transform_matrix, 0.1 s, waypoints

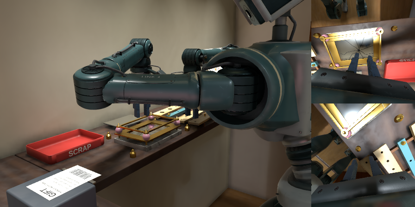R 338 -68 908, 0 0 -100, 93 -36 0, 36. L 406 134 946, 1 0 -100, 31 95 0, 26. Base. Camera -194 821 1191, 60 -76 -23, -79 -62 -2
right matrix: 0.360 0.933 0.004 0.338 0.933 -0.360 -0.004 -0.068 -0.003 0.005 -1.000 0.908; gripper: 0.036
left matrix: -0.949 0.314 0.015 0.406 0.314 0.949 -0.003 0.134 -0.015 0.002 -1.000 0.946; gripper: 0.026
base: 0.000 0.000 0.000

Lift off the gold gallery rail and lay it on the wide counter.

right matrix: 0.360 0.933 0.003 0.337 0.933 -0.360 -0.005 -0.068 -0.004 0.005 -1.000 0.907
left matrix: -0.368 0.930 0.005 0.361 0.930 0.368 -0.005 0.111 -0.006 0.003 -1.000 0.953
